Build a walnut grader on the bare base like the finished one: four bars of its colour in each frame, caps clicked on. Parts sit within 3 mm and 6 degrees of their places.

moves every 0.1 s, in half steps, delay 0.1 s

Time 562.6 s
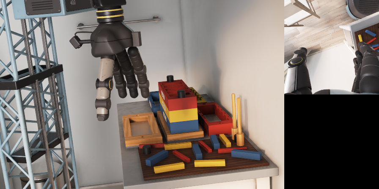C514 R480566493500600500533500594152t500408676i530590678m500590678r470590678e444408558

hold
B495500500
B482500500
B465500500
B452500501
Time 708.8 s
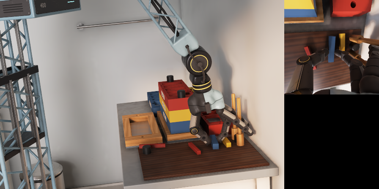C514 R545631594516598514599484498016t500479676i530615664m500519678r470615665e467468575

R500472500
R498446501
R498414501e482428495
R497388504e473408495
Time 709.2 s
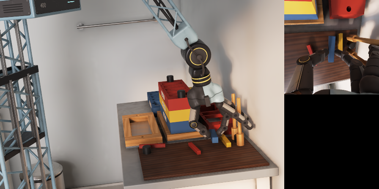C514 R545621594516598514599484498016t500479676i530615664m500519678r470615665e466459575

R495372507e468398498
R492364515e463390502
R486362522e460388509
R476370538e461390517
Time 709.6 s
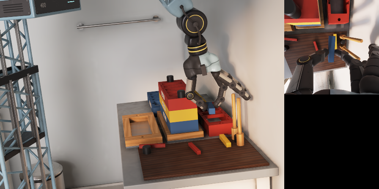C514 R543595597517598513599484498016t500479676i530615664m500519678r470615665e459437576

R464382553e462388527
R450406576501498502500e475394539
R436438596e492408553
R430466612501492502500e507426559
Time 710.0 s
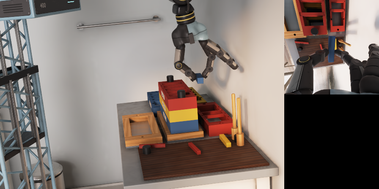C514 R533575611516598513599484499016t500480676i530615664m500519678r470615665e454415584

R434482619501482502500
R440486623501468502500
R443488626502458499500
R452488628502448499500
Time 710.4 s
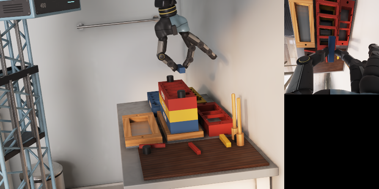C514 R521572635514598516597483517016t500480676i530615664m500519678r470615665e458405597

R457488630502440499500
R464486627502436499500e520508513
R469488622503434501500e521520503
R475488621503432501500e528528502
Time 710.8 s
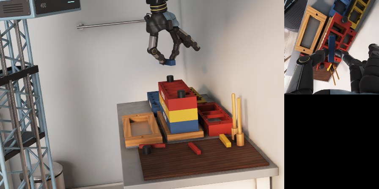C514 R513569660507598521581482556016t500480676i530615664m500519678r470615665e463404602

R480488623502432499500e536534505
R485488623502434499500
R491488622502434499500
R497494622503434501500
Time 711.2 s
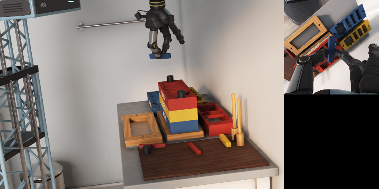C514 R509567687496597522542481589016t500480676i530615664m500519678r470615665e472410606

R503502623504434500500e564566531
R505528615504438500500e574584537
R504566598503446501500e583596551
R504604576503460501500e582606558
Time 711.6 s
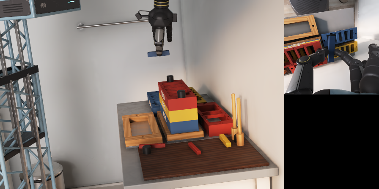C514 R509572707487597521506480598016t500480676i530615664m500519678r470615665e486426614

R503626552502472499500e571608554
R502634530501482497500e558602550
R500634518501490497500e547602542
R501630511
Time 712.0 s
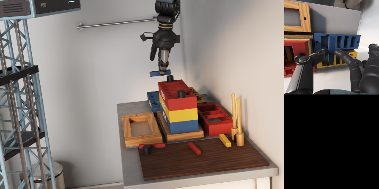C514 R509598715484597519491479597016t500480676i530615664m500519678r470615665e499448625

R502624504499498498500
R502600499
R499570498e512554516
R501538497e504530505
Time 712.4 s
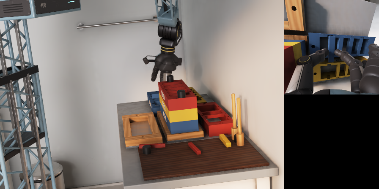C514 R509619716484597519490480597016t500480676i530615664m500519678r470615665e504463630

R499516498e501514497
Re501498502
hold
hold
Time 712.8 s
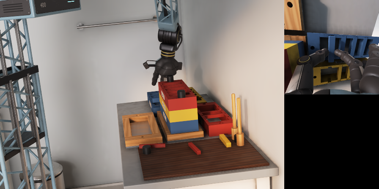C514 R509621716484597519490480597016t500480676i530615664m500519678r470615665e504465630

hold
hold
R500500500
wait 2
R499502498508502503500
R499504498512504503500
R500506496511504504500
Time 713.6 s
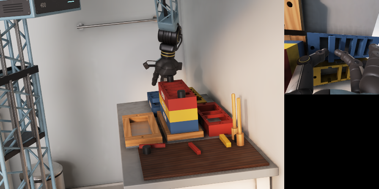C514 R509622716484596521491477597016t500480676i530615664m500519678r470615665e503468626

R499504498
R501504502
R498504501
R498502496
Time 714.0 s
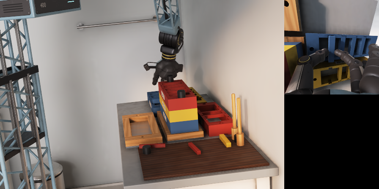C514 R509623716483595525492474596016t500480676i530615664m500519678r470615665e502470624

hold
R499502498496500500500
R501504502493500499500
R501504506489500501500
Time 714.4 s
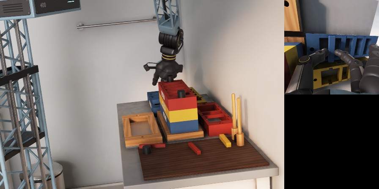C514 R509623716483596523492475597016t500480676i530615664m500519678r470615665e503469627

R499502507488500499500
hold
R500502500
R499508498498500501500
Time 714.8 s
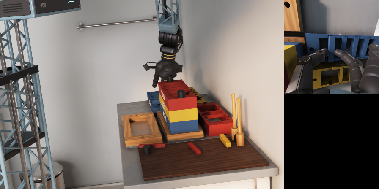C514 R509624717483597518492481598014t500480675i530615664m500518678r470615665e505467632

R499512498i500499501r500499500
R500514500
R500512500
Rt500499500i500502498m500501500r500503498
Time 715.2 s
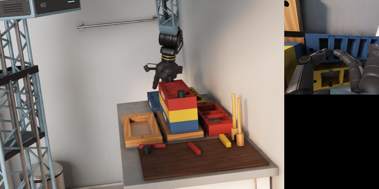C514 R509626716483597517492482598011t500481675i530615665m500516677r470614665e505469633

R500502500t500496501i500507495m500504501r500507495
Rt500495501i500509492m500506501r500509493
Rt500495501i500508494m500506501r500508494
hold
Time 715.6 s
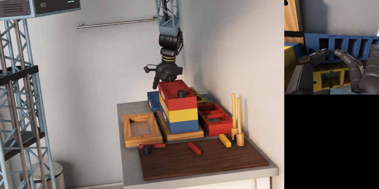C514 R509627716483597517492482598019t500478676i530622659m500520678r470621660e505469633

Rt500498500m500501500
hold
hold
R500500500
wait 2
R500482500
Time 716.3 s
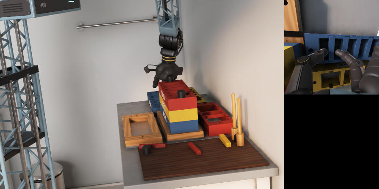C514 R509627716483597517492482598023t500476676i530625657m500522678r470625657e505469634

R500460500
R500424500e489442481
R497396499e481424469
R498372496500502500500
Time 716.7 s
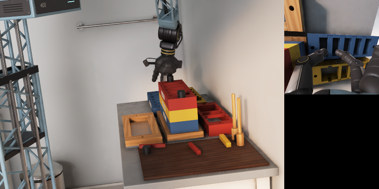C514 R509613716483597517492482598023t500476676i530625657m500522678r470625657e503458630

R495360494501504502500
R494356492501508502500e456390461
R490356489500510500500e448392458
R484358481498516501500e440390456
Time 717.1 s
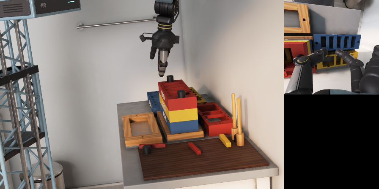C514 R508585715485597518497481598023t500476676i530625657m500522678r470625657e495436624

R476362474498522501500t500502500m500498500
R465380459498534501500t500502499i500498502m500496499r500499501
R455402449498544501500t500501500i500499500m500499500r500499500
R447442437498554501500i500500499
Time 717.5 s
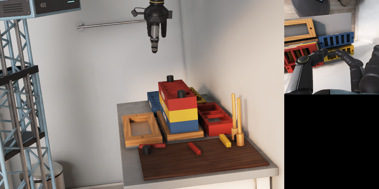C514 R502561708490598519518483597019t500477676i530624658m500520678r470624657e480411618

R441484429496562500500t500501500i500501499r500501499e435408512
R443518430496560500500r500505496e459426538
R453528441496552500500r500505496
R463528447496546502500
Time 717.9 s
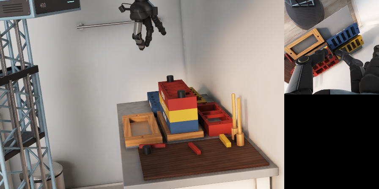C514 R491562694498598520554484583020t500477676i530625657m500520678r470625657e470395624

R471524454496540502500
R480518463497532499500
R486514471497524499500e504472581
R485512478496520502500e502488546
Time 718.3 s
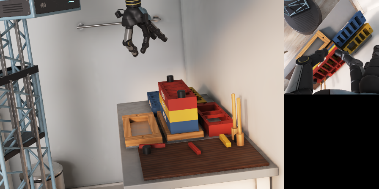C514 R487565686503598519572485568019t500478676i530625657m500520678r470623658e469387641

R485514474496520502500
R486514471498522501500e501524439
R489514472497524499500e501530420
R488520461497534499500e498538410
